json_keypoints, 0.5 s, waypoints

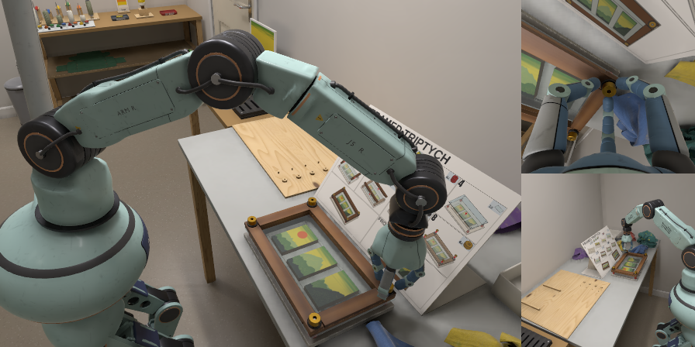R 479 -408 876, 0 0 -100, 3 -100 0, 28, tips 0 -22 146, 19 11 147, -19 11 146. Base. Camera 63 -712 1478, 34 73 -59, 91 -42 -1
{"arm": {"points": [479.1, -408.2, 995.5, 478.7, -383.7, 875.6, 480.3, -431.8, 875.5], "thumb": [0.0, -21.9, 146.1], "index": [19.1, 10.8, 146.7], "middle": [-19.3, 11.4, 146.4]}, "base": [0.0, 0.0, 0.000]}

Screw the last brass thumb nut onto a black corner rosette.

{"arm": {"points": [476.9, -409.1, 995.5, 454.8, -398.5, 875.6, 498.8, -419.0, 875.5], "thumb": [0.0, -22.3, 145.9], "index": [19.0, 10.8, 146.7], "middle": [-19.7, 11.5, 146.2]}, "base": [0.5, 0.2, 0.000]}
